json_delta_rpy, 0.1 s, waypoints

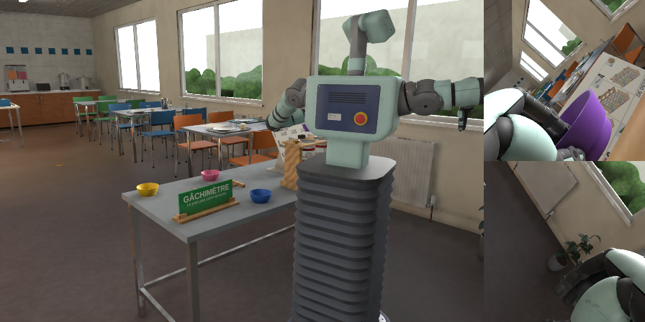R 414 -340 372, 0 0 -100, 100 0 0, 26, tips 13 21 104, 18 59 105, 3 59 105. L 508 359 313, 30 32 -90, -61 -66 -44, 1, tips 13 -31 103, 17 -45 105, 3 -44 105. Base. Camera -1361 -421 621, 80 55 -25, 57 -82 -1

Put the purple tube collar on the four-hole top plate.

{"right": {"position": {"x": -0.2, "y": -0.2, "z": 0.3}, "rotation": {"roll": 0.1, "pitch": 0.0, "yaw": -0.2}, "thumb": {"thumb_x": -0.2, "thumb_y": -0.2, "thumb_z": 0.0}, "index": {"index_x": 0.0, "index_y": 0.1, "index_z": 0.0}, "middle": {"middle_x": 0.0, "middle_y": 0.1, "middle_z": 0.1}}, "left": {"position": {"x": 23.4, "y": -47.2, "z": 8.4}, "rotation": {"roll": -0.2, "pitch": 0.0, "yaw": -3.5}, "grip": 0.00, "thumb": {"thumb_x": 1.7, "thumb_y": -29.8, "thumb_z": -15.9}, "index": {"index_x": -1.3, "index_y": 19.2, "index_z": -10.2}, "middle": {"middle_x": 1.2, "middle_y": 12.9, "middle_z": -7.0}}, "base": {"forward": -0.3, "left": 0.5, "turn_left": -0.1}}
